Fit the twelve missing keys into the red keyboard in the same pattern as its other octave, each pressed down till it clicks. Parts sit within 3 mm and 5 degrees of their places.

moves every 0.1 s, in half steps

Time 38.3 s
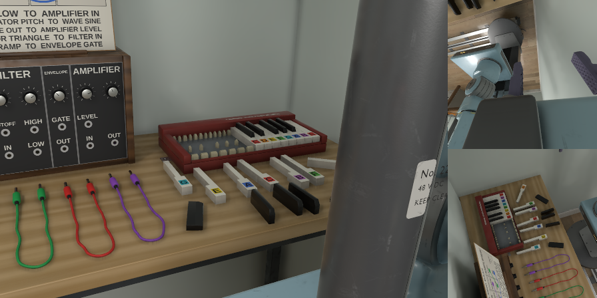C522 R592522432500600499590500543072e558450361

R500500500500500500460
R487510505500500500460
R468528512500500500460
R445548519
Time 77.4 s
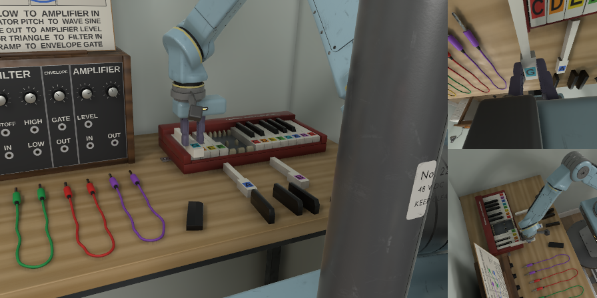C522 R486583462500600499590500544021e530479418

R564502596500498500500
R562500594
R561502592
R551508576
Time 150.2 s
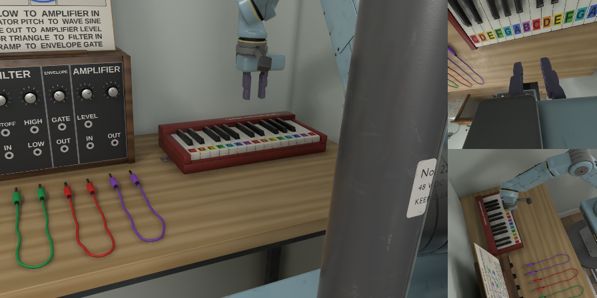C522 R516564486500600499590500544028e534475416

hold
hold
hold
hold
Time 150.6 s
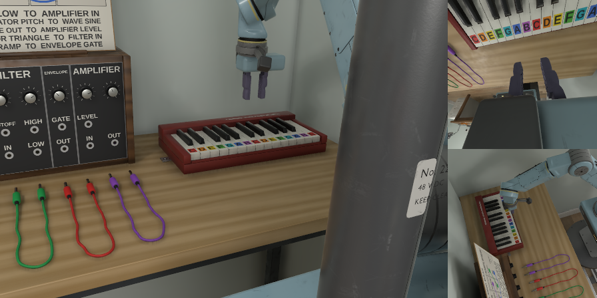C522 R516564486500600499590500544028e534475416

done
